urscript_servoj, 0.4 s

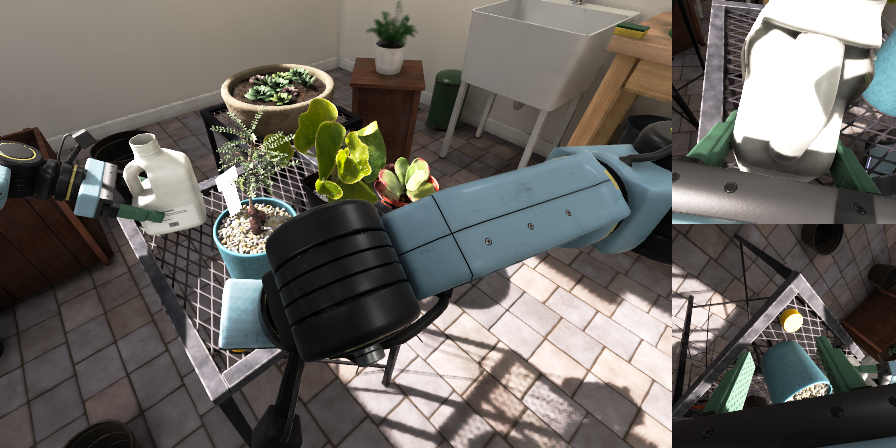R joints 84 8 -89 129 -121 83 -71, 271 96 167, 27 38 -88, -27 91 31, 66. L joints 60 53 -67 45 136 -69 87, 568 408 72, 37 -73 -57, -89 -45 -1, 82. Torso joints 227. Camera 103 8 502, 71 7 -70, 10 -100 0
servoj([1.4575, 0.1366, -1.5472, 2.2539, -2.1035, 1.4535, -1.2447]) # right
rq_move(102) # right
servoj([1.0429, 0.9219, -1.1607, 0.7795, 2.3685, -1.2039, 1.5234]) # left
rq_move(65) # left
set_torso([0.227])

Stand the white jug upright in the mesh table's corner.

servoj([1.0191, 0.8913, -1.1493, 0.7256, 2.3733, -1.2101, 1.4807]) # left
rq_move(87) # left
